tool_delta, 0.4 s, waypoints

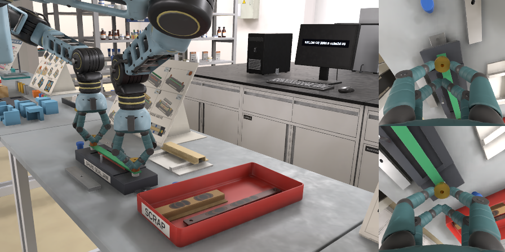R -129 311 797, 0 100 0, 100 0 8, 22, tips 19 -19 131, 19 19 130, -19 5 127, -19 -5 126. L -275 310 989, 0 100 0, 92 0 38, 22, tips 18 19 130, 19 -18 130, -19 -5 127, -19 5 127. Base. Camera 1232, 0 27 96, 100 0 0

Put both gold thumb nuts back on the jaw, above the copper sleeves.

R511483501501500636485t500519493i500471486m500488493r500512493 L512483501500500637485t500481493i500528486m500516491r500484491 B500500500
